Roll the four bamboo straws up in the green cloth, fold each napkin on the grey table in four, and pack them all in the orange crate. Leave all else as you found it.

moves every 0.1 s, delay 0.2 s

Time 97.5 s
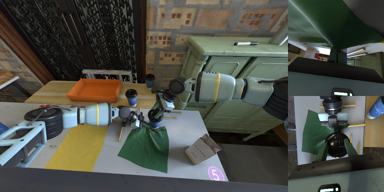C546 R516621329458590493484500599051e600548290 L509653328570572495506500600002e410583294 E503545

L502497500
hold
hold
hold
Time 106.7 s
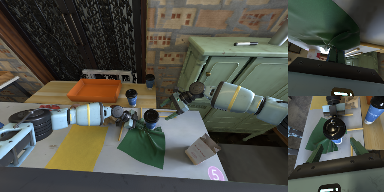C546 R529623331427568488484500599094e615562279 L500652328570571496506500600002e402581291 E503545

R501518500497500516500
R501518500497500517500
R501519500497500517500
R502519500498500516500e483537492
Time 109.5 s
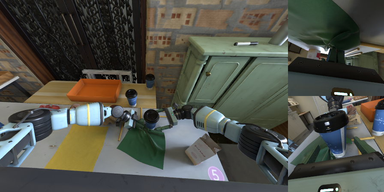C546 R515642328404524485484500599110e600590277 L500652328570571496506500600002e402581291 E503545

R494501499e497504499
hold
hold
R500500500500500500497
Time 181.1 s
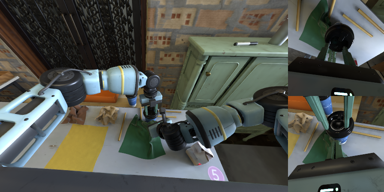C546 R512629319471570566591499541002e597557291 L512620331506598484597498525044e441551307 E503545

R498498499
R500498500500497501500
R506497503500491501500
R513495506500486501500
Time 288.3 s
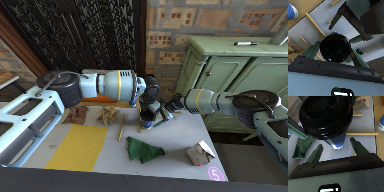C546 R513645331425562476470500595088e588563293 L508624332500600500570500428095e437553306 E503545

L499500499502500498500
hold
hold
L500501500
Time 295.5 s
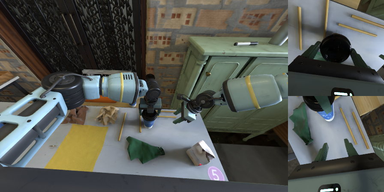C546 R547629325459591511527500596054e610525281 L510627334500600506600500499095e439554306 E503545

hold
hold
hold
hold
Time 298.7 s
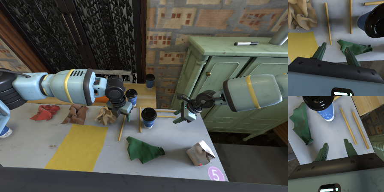C546 R547629324459591511527500596050e610525281 L472617321500600500594500465060e401546298 E503545

R488502477498502495500e492493503 L499507481503513498494
R485502472498502494500e487490505 L498509477504515498500
R487502475497501494500e486493506 L499510477503515498496
R492501486e491497504 L499509477503516498500
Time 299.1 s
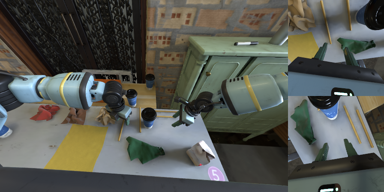C546 R544630318464593510529501596050e608524281 L472619316502600503589500453054e399546297 E503545

Re496500502 L499509479503515498500
L500505487502509499500
R500500500 L500502495
hold
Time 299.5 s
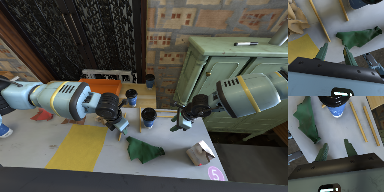C546 R541631313468594509529501596050e604522283 L472624307505600507576500435050e395549295 E503545

hold
R501496500499502499500
R501495500
R500497500500501500500
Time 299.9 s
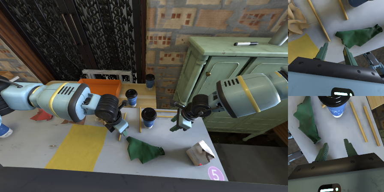C546 R541630313468594508529501596050e604522283 L472624306505600507576501435050e395549295 E503545

hold
hold
R500487499500493500500e515503492
R500473499501487501500e527509485
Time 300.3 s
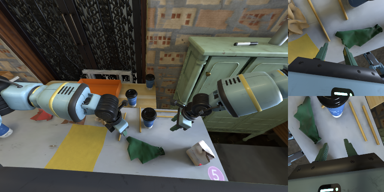C546 R541629313469595509531502595050e604521282 L472624307505600507576500435050e395549295 E503545

R500468498501485501500e530513483
R500468498501485501500e521507486
R500468499501485501500e513501489
R499470499501486500500
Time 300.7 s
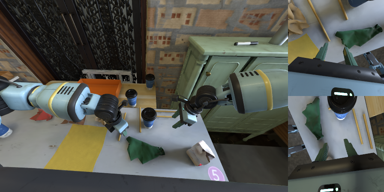C546 R541618313467594504514501599050e613523277 L472623306505600507576500435050e394549295 E503545

R500483498500491500500
R500493500
hold
hold
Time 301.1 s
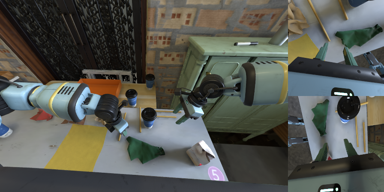C546 R541608312466594499498500600050e617523273 L472624306505600507576500435050e395549295 E503545

hold
R498500499500500501500
R495499498500500502500
R491497498499499505500e499500501
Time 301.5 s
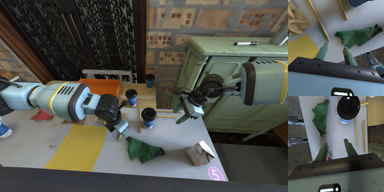C546 R541608313466594499497500600050e617523273 L472624306505600507576500435050e395549295 E503545

R486495497499499507500e499501501
R481493496499499509500e500502501
R476490495499499512500e500502501
R473488494499500514500e501505501
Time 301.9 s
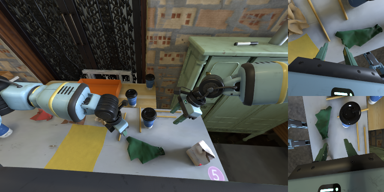C546 R536606311458591498496501600050e617523274 L472624307505600507576501435050e395549295 E503545

R471485495500500516500e502504500
R469481497500501518500e501505501
R468477500500503519500e501505501
R469476501501505519500e501506501
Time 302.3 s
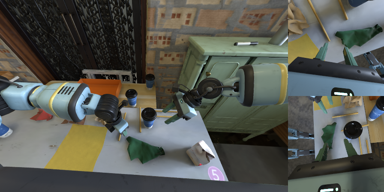C546 R524601309440580497496501600050e617525274 L472624307505600507576501435050e395549295 E503545

R470472505502506520500e501506501
R473473508501508519500e501508502
R477472512502511518500e502508501
R481472516502513517500e501506501
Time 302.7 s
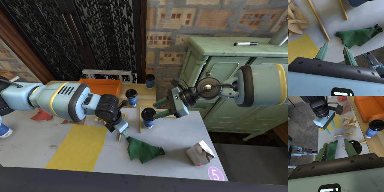C546 R510590311419559503504499600050e617526275 L472624306505600507576500435050e395549295 E503545

R487476519502515515500e502509501
R492479522501517512500
R498486523500518509500e502509501
R503491523499519506500e501509501
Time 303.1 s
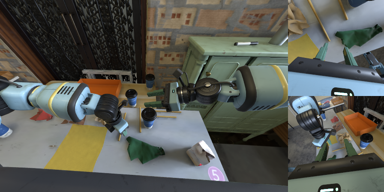C546 R503578318411539523525500597050e618528275 L472624306505600507576500435050e395549295 E503545

R508499522497520502500e502511501
R512506519496519499500e501509501
R516514515494518495500e501508501
R518517510493517492500e500505501
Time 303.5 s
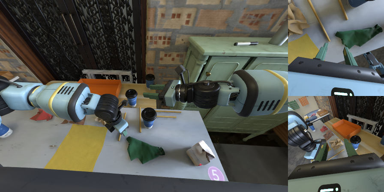C546 R505576327418534546550504586050e618532276 L472624306505600507576500435050e395549295 E503545

R520524503491515490500e500507501
R520526498490513488500e501507501
R521528492488510486500e501507501
R521529485487507485500e500506501
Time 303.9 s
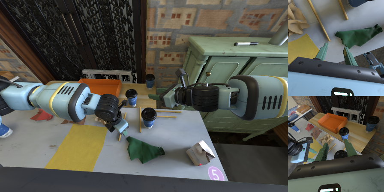C546 R513584331437549559570505571050e619535276 L472624307505600507576501435050e395549295 E503545

R521527481486505484500e500505501
R520525477486502485500e500504500
R518524474486500486500e501504500
R517520473486499486500e500504501
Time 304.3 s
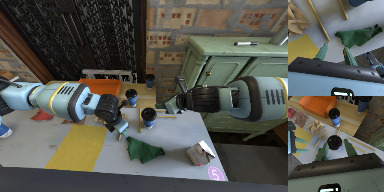C546 R522596324456573553578501563050e619538276 L472624306505600507576501435050e395549295 E503545

R516517473486498487500e500504501
R514514473488497489500e499503501
R512511475489497491500e499503501
R510508479490496492500e499502501
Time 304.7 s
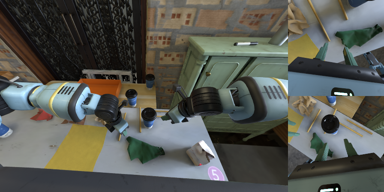C546 R529605313471589536576499565050e619540276 L472624307505600507576500435050e395549295 E503545

R509506482492496493500e498502501
R507504486494497495500e500502500
R504503490495498497500
R502501494497499498500
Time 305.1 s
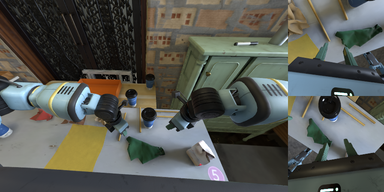C546 R533607304479595523573499569050e619541276 L472624306505600507576501435050e395549295 E503545

hold
hold
hold
R515498506499503499500 L512503496500506499500
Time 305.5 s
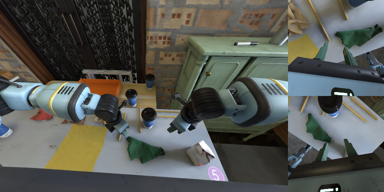C546 R534608301482597518571500570050e619541277 L472624306505600507576500435050e395549295 E503545

R531495511498507498500 L523506491501513498503
R538494513497508498500 L529507489501516498500
R536495513497508498500 L528507489501515498500e523504511
R535495513497508497500 L527507490502515498500e524503510
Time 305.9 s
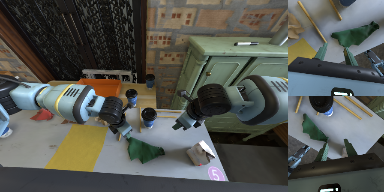C546 R543607304485597518576500565050e623541273 L478625304508599507567500426053e398550297 E503545

R533495511497507497500 L527508490502515498504e524505509
R521496507498504499500 L531511490501514498500e527510509
L535516489500512497500e531514509
L536517490501511497500
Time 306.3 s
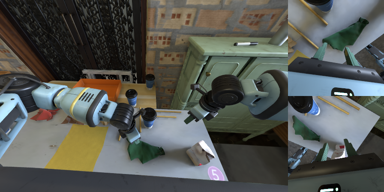C546 R557605310490598515582500557050e629540265 L490629300512599507549500413057e408552302 E503545

L535517490501512497505
L535516490501512498500
L535517491501511498500
L536517491501511497500
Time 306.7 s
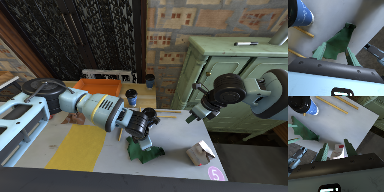C546 R558605310490598514582500557050e630540264 L504635296516599505535499406062e422558305 E503545

L534517491501511497500e531512499
L522519493e523511498
L511520497500502499500
L505521498
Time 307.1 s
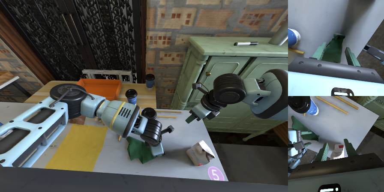C546 R558605310490598514582500557050e630540264 L520644291520598503517500401062e437565305 E503545

L504520499
L505521498
L505519498
L502512498
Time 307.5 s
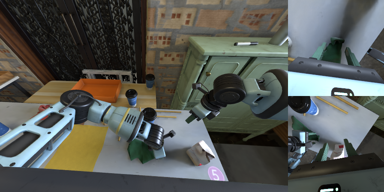C546 R558605310490598514582500557050e630540264 L523653290520598503517499401062e441571303 E503545

L500504500
hold
L500500500500500500491
hold
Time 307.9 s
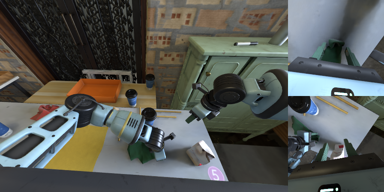C546 R558605310490598514582500557050e630540264 L524657290521598503517499401062e442575302 E503545

hold
hold
L500500500500500500492
hold
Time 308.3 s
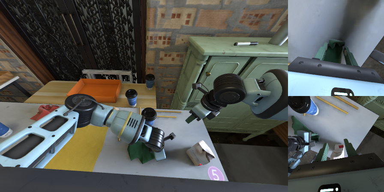C546 R558605310490598514582500557050e630540264 L524658290521598503517499401053e442575302 E503545

L500500500500500500490
hold
hold
hold
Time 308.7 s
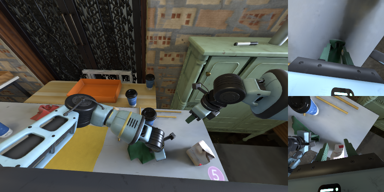C546 R558605310490598514582500557050e630540264 L524658290521598503517499401035e442575302 E503545

L500500500500500500490
L500500500500500500490
hold
hold
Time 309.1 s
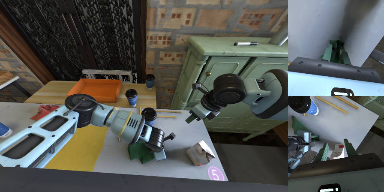C546 R558605310490598514582500557050e630540264 L524658290521598503517499401025e442575302 E503545

L500500500500500500490
L500500500500500500490
L500500501
L500500501500500500503
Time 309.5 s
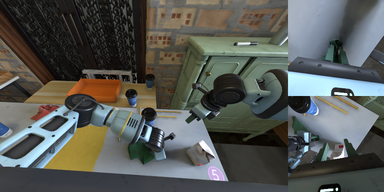C546 R558605310490598514582500557050e630540264 L524657290521598503517499401015e442575302 E503545

hold
L500500500500500500491
hold
hold
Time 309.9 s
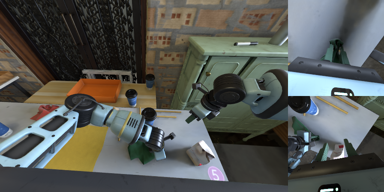C546 R558605310490598514582500557050e630540264 L524657290521598503517499401018e442574302 E503545

hold
L500501500500500500495
hold
hold
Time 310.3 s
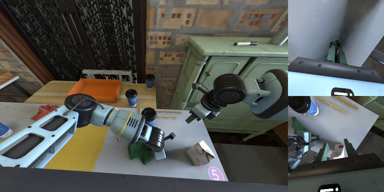C546 R558605310490598514582500557050e630540264 L524657290521598503517499401004e442574302 E503545

hold
hold
hold
L497486499
